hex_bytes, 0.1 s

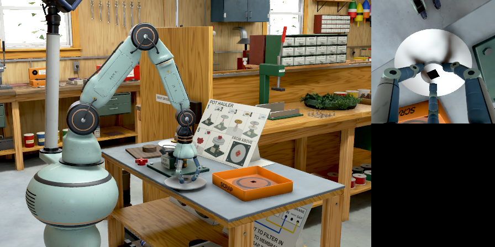R -6 583 1748, -1 100 0, 43 1 90, 45, tips 0 -30 146, 26 15 146, -27 16 146. Base. Camera 615, 0 20 98, 100 1 0

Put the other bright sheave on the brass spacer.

7FE8037BC800800800C9F800800800800800800800800800800800800
